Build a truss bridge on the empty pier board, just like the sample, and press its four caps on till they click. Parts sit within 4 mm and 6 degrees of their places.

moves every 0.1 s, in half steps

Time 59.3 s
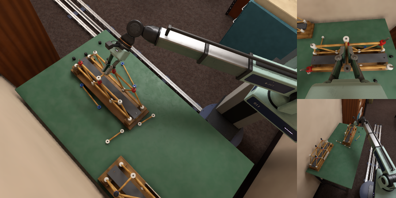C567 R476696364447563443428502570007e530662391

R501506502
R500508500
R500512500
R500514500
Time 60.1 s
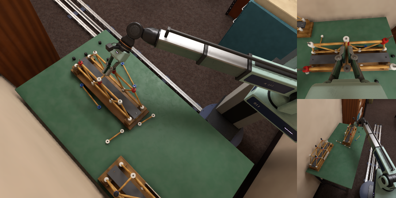C567 R476699364447563443428503569007e531665391

R500512500
R500514500
R500514500
R500514500
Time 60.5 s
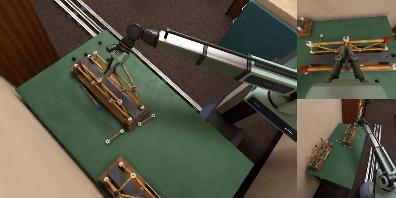C567 R476702364447563443428502569007e531667391

R500510500
hold
R500504500
hold
hold
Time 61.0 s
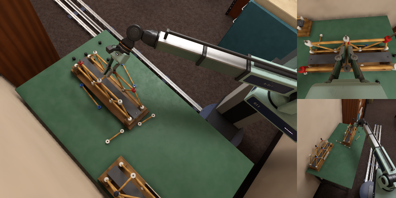C567 R476703364447563443428502569007e531668391

hold
R500500500500500500517
hold
hold
hold
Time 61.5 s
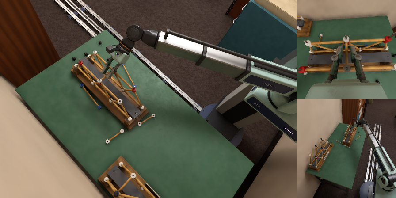C567 R476703364447563443428502569024e531669391

hold
hold
R500492496
R502476490502500499500
R506468471503502497500
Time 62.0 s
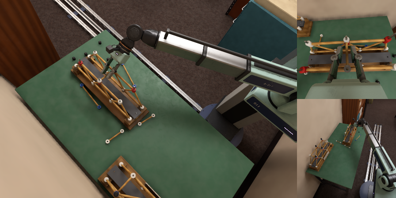C567 R476702363447563443428502569024e531667390

R510472440506502493500
R515488409509504491500
R519506388512506488500
R521518378514508487500
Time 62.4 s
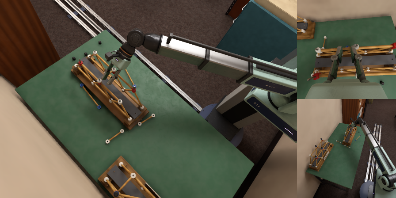C567 R478698354449567446429503570024e532663378

R522524375514508487500
R523528373514506487500
R523532373514506487500
R522536375514506487500
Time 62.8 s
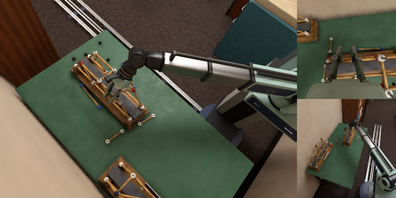C567 R482703331453575454432502574024e534663356

R523542377512506488500
R522552382513506490500
R520564387513506490500
R517578399511506490500
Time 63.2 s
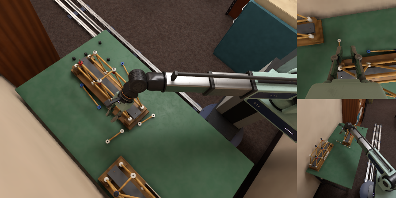C567 R486711311456581462435501576024e535667335

R513596419509504491500
R511606442506504493500
R507608464
R506596480
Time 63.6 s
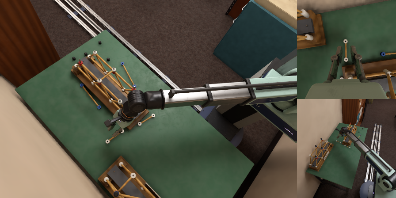C567 R488727300459585466437500578024e536679323

R504578489
R502558495
R501538497
R499522498
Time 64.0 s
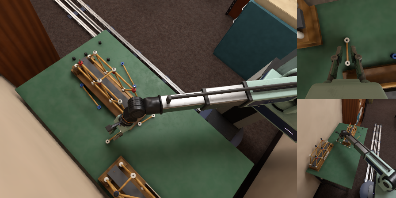C567 R488738299459585466437500578024e536689322

hold
R500504500
hold
hold
hold
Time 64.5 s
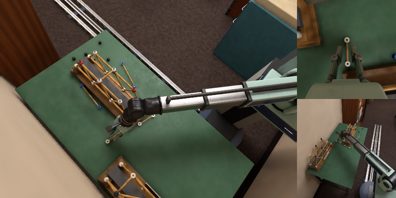C567 R488739299459585466437500578024e536690322

R500516500502500499500
R499532498
R499544498
R500544500
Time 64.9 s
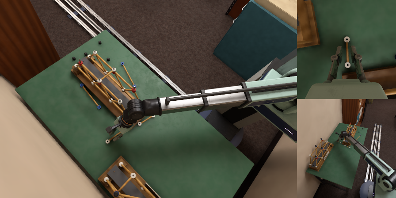C567 R488743299459585467437500578024e536693322

R500536500
R500526500
R500518500
R500510500
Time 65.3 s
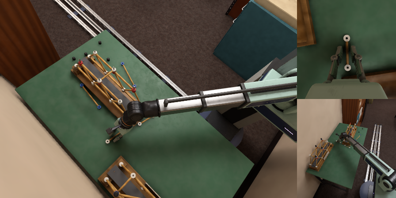C567 R488748299459585467437500578024e536697322

hold
hold
hold
R500500500500500500476
hold
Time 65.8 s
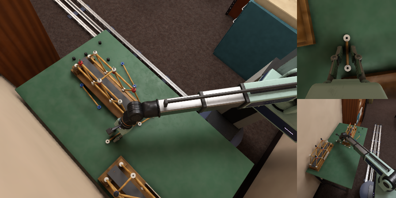C567 R488749299459585467437500578021e536698322

hold
hold
hold
hold
R500490500
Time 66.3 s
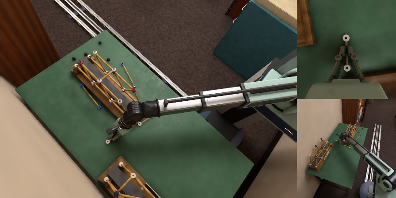C567 R488749299459585467437500578007e536698322

R501470502
R502444504
R502416510
R507396519500498500500
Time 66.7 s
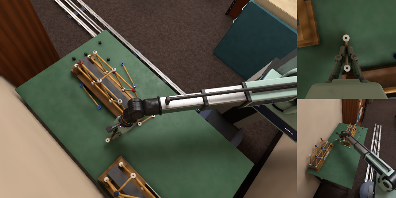C567 R488742299459585467437500578007e536692322

R511382533500496500500
R516378548500494500500
R519380560500494500500
R522384571500494500500
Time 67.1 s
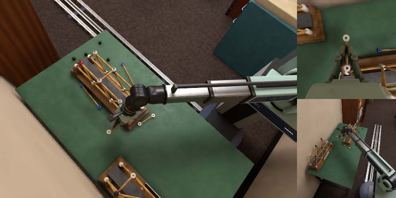C567 R490720307460585466435500576007e538675328

R524388575500492500500
R526390580500492500500
R527392582500492500500
R529396586500492500500
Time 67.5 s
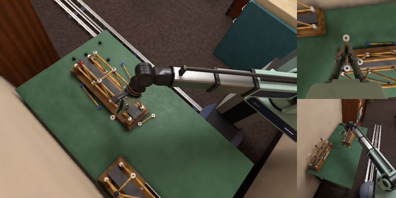C567 R495702320461585464432500573007e541659340

R530398588500492500500
R528412589500492500500
R528438584499492498500
R522474567499492498500
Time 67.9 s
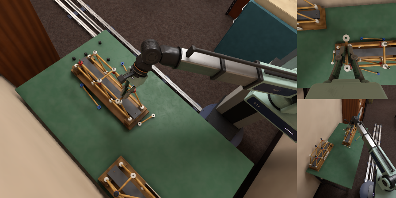C567 R499689334463585463429500570007e544646353

R515510546
R506530523
R502532510
R501522502
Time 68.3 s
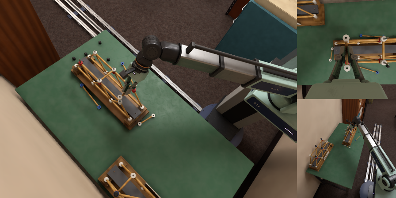C567 R501692339464585462427501569007e545648359

hold
hold
R500502500
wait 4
R500502500
R499506498
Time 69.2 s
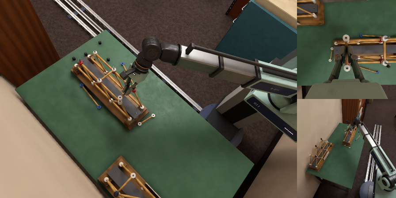C567 R501693339464585462427501569007e545649359

R499512498
R499514498
R500514500
R500514500
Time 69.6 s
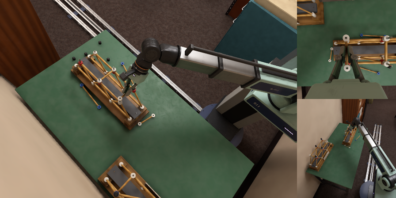C567 R501695338464585462427501569007e545651359

R500514500
R500514500
R500514500
R500514500
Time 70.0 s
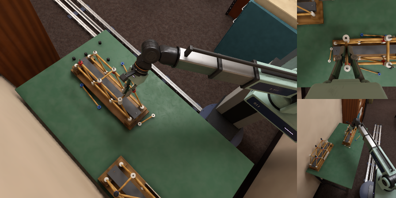C567 R501698338464585462427501569007e545653359

R500514500
R500516500
R500516500
R500516500
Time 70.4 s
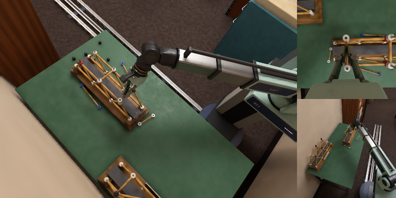C567 R501700338464585462427500569007e546655359

R500516500
R500514500
R500510500
R500506500
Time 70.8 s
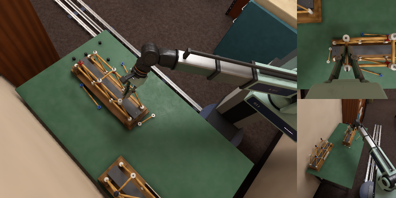C567 R501702339464585462427501569007e545657359

hold
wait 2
R500500500500500500515
hold
hold
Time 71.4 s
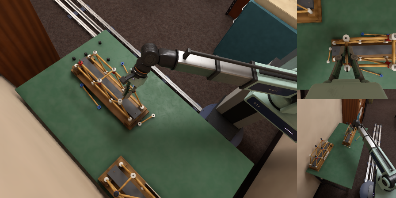C567 R501703339464585462427501569009e546658359

hold
hold
hold
R500490500
R500472500
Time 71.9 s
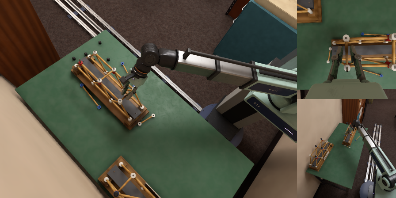C567 R501702339464585462427501569022e546657359

R509452496496502502500
R524438491494504507500
R545460483490508511500
R562510478486510517500
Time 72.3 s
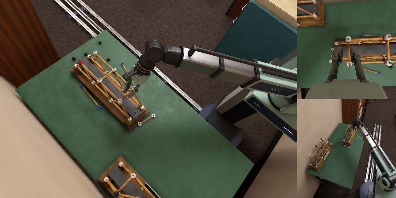C567 R504694337461583460429500570022e550652359

R573560473484514518500
R576594474483514521500
R576604474483514521500
R572608475485514520500
